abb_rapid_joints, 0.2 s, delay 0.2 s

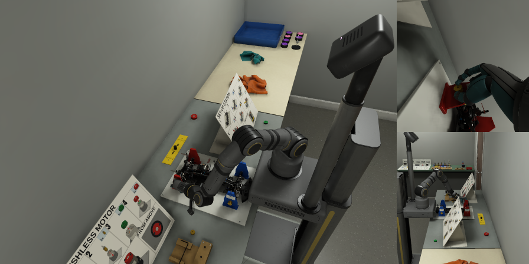R joints -52 53 -5 99 88 -59 -58, 500 220 48, 37 -48 -79, 90 -1 43, 4, tips 11 26 103, 23 49 104, 6 37 56. Torso joints 584. Base. Camera 74 823 1066, 32 -66 -68, -92 -39 -6
MoveAbsJ [-51.9,52.8,-5.0,99.5,88.1,-59.4,-57.7], vmax, fine, tool0;
g_MoveTo 4.4;
Set_thumb [11.2,26.2,103.2];
Set_index [23.0,49.3,103.9];
Set_middle [5.6,36.9,55.6];
Set_torso [583.9];
Set_base [0.0,0.0,0.0];

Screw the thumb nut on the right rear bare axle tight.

MoveAbsJ [-26.7,55.4,15.4,73.8,127.8,-60.6,-127.9], vmax, fine, tool0;
g_MoveTo 10.7;
Set_thumb [13.0,25.4,104.7];
Set_index [14.3,58.8,105.7];
Set_middle [5.6,36.8,62.1];
Set_base [-0.1,0.1,0.0];
